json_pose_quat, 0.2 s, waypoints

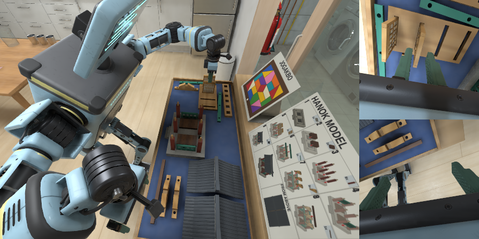R 402 -363 1030, 0 0 -100, -1 -100 0, 110. L 502 379 928, 0 0 -100, 15 -99 0, 25. Base. Camera 549 -438 1506, -18 62 -76, 96 27 -1
{"right": {"position": [0.402, -0.363, 1.030], "rotation": [0.002, -1.000, 0.005, -0.001], "gripper": 0.110}, "left": {"position": [0.502, 0.379, 0.928], "rotation": [0.001, 0.997, 0.075, 0.000], "gripper": 0.025}, "base": [0.000, 0.000, 0.000]}

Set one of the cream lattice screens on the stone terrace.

{"left": {"position": [0.502, 0.379, 0.908], "rotation": [0.003, 0.997, 0.075, 0.000]}}
